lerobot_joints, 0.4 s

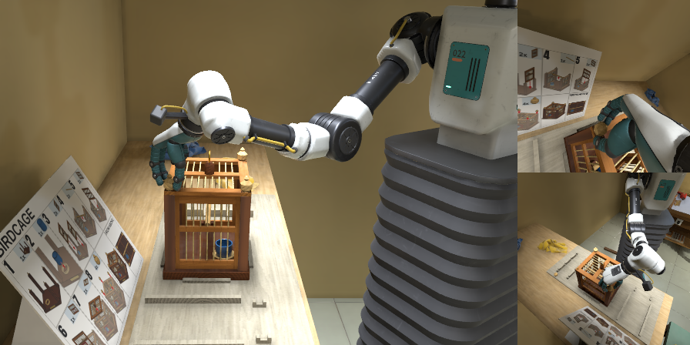R joints 48 -5 61 -40 -99 71, 599 -288 244, 0 1 -100, 21 -98 -1, 28, tips 14 25 125, 24 68 125, 6 67 125, -10 42 56, -22 42 51. Torso joints 446. Base. Camera 999 589 621, -55 -76 -34, -82 57 5
{"j1.pos": 47.7, "j2.pos": -4.9, "j3.pos": 61.0, "j4.pos": -40.1, "j5.pos": -99.3, "j6.pos": 71.0, "grip.pos": 29, "thumb_x.pos": 14.2, "thumb_y.pos": 25.2, "thumb_z.pos": 124.6, "index_x.pos": 24.1, "index_y.pos": 68.1, "index_z.pos": 125.5, "middle_x.pos": 5.6, "middle_y.pos": 67.4, "middle_z.pos": 124.9, "ring_x.pos": -10.4, "ring_y.pos": 42.4, "ring_z.pos": 56.2, "little_x.pos": -21.8, "little_y.pos": 41.7, "little_z.pos": 51.2, "t1.pos": 445.9, "forward.pos": 0.0, "left.pos": 0.0, "turn_left.pos": 0.0}

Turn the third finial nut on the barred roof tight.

{"j1.pos": 37.2, "j2.pos": 1.7, "j3.pos": 84.5, "j4.pos": -14.2, "j5.pos": -88.0, "j6.pos": 22.6, "grip.pos": 31, "thumb_x.pos": 15.2, "thumb_y.pos": 24.0, "thumb_z.pos": 124.6, "index_x.pos": 24.1, "index_y.pos": 68.6, "index_z.pos": 125.5, "middle_x.pos": 6.6, "middle_y.pos": 68.7, "middle_z.pos": 124.9, "ring_x.pos": -9.9, "ring_y.pos": 39.8, "ring_z.pos": 62.9, "little_x.pos": -20.8, "little_y.pos": 39.6, "little_z.pos": 55.4, "t1.pos": 445.9, "forward.pos": 0.0, "left.pos": -0.1, "turn_left.pos": 0.0}
